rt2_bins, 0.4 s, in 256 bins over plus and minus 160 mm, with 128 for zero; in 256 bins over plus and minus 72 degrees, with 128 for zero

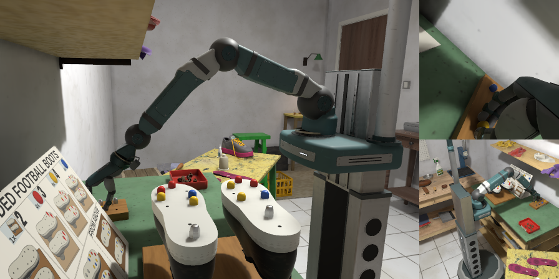R 745 -11 39, 0 0 -100, 100 -4 0, 9, tips 16 35 124, 23 58 125, 6 59 125. Base. Camera 638 882 409, -24 -95 -19, -97 24 1

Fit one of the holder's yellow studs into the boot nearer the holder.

0 121 137 149 128 128 130 255 127 127 129 128 128 128 128 128 128 128 128 128
